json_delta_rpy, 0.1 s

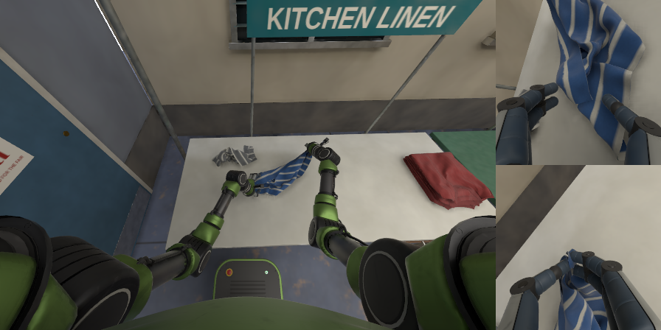R 731 -388 920, 54 -31 -79, -70 -69 -21, 0, tips 0 -17 142, 12 -4 144, -12 -4 143. L 571 -60 830, 60 -46 -65, -77 -13 -62, 65, tips 0 45 146, 12 -38 147, -12 -37 147. Base. Head 0 55. Camera 107 -2 1678, 57 0 -82, 0 -100 0

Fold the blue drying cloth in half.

{"right": {"position": {"x": -1.5, "y": 3.2, "z": 7.2}, "rotation": {"roll": -0.5, "pitch": -0.6, "yaw": 1.8}}, "left": {"position": {"x": -5.6, "y": 1.9, "z": 4.8}, "rotation": {"roll": -2.8, "pitch": 2.0, "yaw": 1.8}, "grip": 0.48, "thumb": {"thumb_x": 0.0, "thumb_y": -1.3, "thumb_z": 0.0}}}
